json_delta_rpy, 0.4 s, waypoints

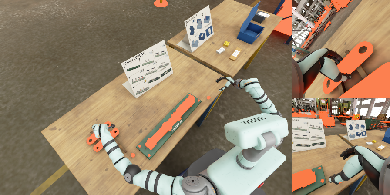R 468 -353 1051, 37 53 -76, 82 -57 0, 67, tips 12 -1 104, 18 79 105, 3 79 105. L 679 470 869, 0 0 -100, -96 -29 0, 42, tips 13 -12 104, 18 -67 105, 4 -67 105. Base. Camera 115 452 1916, 50 -31 -81, -53 -85 0

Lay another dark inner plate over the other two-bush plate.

{"right": {"position": {"x": 0.4, "y": 0.2, "z": -0.1}, "grip": 0.84, "thumb": {"thumb_x": -0.2, "thumb_y": 0.0, "thumb_z": 0.0}, "index": {"index_x": 0.0, "index_y": 0.1, "index_z": 0.0}, "middle": {"middle_x": 0.0, "middle_y": 0.3, "middle_z": -0.3}}, "left": {"position": {"x": 0.3, "y": 0.1, "z": 9.7}, "grip": 0.34, "thumb": {"thumb_x": 2.9, "thumb_y": -36.8, "thumb_z": -12.9}, "index": {"index_x": -0.5, "index_y": 26.0, "index_z": -7.0}, "middle": {"middle_x": 0.0, "middle_y": 16.0, "middle_z": -3.9}}}
